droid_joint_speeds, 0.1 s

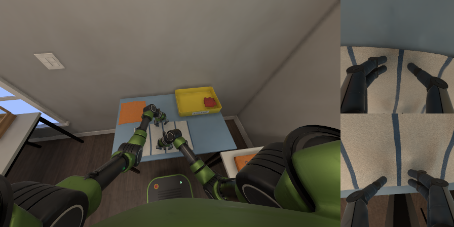R joints -27 -8 99 36 -75 112, 377 -5 813, 0 -1 -100, 0 -100 1, 44, tips 0 -31 146, 12 30 147, -12 30 147. L joints -17 26 55 39 -73 98, 591 1 812, 0 1 -100, 0 -100 -1, 43, tips 0 31 146, 12 -30 147, -12 -30 146. Torso joints 704. Base. Head -8 56. Camera 104 -10 1698, 55 -8 -83, -14 -99 0

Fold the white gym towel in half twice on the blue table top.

[0.00, 0.01, -0.13, 0.02, 0.10, -0.07, 0.65, 0.000, 0.000, 0.000, 0.000, 0.000, 0.000, 0.000, 0.000, 0.000, -0.01, 0.03, -0.15, 0.03, 0.10, -0.07, 0.66, 0.000, 0.000, 0.000, 0.000, 0.000, 0.000, 0.000, 0.000, 0.000, 0.000, 0.000, 0.000, 0.00, 0.00, 0.00]
